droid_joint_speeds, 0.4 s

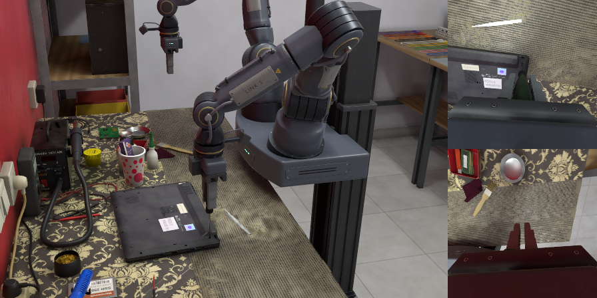R joints 0 3 -23 111 -20 59 -13, 341 -377 233, 0 0 -100, 0 -100 0, 8. L joints 71 28 55 114 -53 55 -161, 362 382 128, 0 0 -100, -10 100 0, 26. Torso joints 498. Base. Camera 588 1452 747, -22 -89 -41, -97 23 1

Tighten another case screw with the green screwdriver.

[0.00, 0.00, 0.00, 0.00, 0.00, 0.00, 0.00, 0.92, -0.12, -0.12, -0.18, -0.01, 0.18, -0.06, 0.86, 1.00, 0.000, 0.000, 0.000, 0.000]
